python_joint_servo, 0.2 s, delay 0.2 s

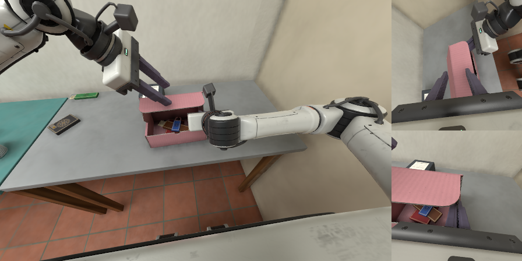R joints 73 33 -88 127 -160 94 90, 521 -86 108, 82 2 -58, 1 -100 -2, 2. L joints 89 38 -68 107 -91 76 -25, 500 35 229, 31 -49 -81, -94 -2 -34, 54. Torso joints 300. Base. Camera 146 -10 464, 63 -9 -77, -14 -99 0
right.servo_j([1.277, 0.569, -1.533, 2.217, -2.799, 1.634, 1.575])
right.gripper.move(0.002)
left.servo_j([1.559, 0.663, -1.179, 1.867, -1.590, 1.333, -0.429])
left.gripper.move(0.054)
torso.move(0.300)
base.move(0.000, 0.000, 0.000)

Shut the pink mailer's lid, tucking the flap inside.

right.servo_j([1.276, 0.563, -1.537, 2.214, -2.809, 1.644, 1.579])
right.gripper.move(0.016)
left.servo_j([1.559, 0.663, -1.180, 1.868, -1.591, 1.333, -0.429])
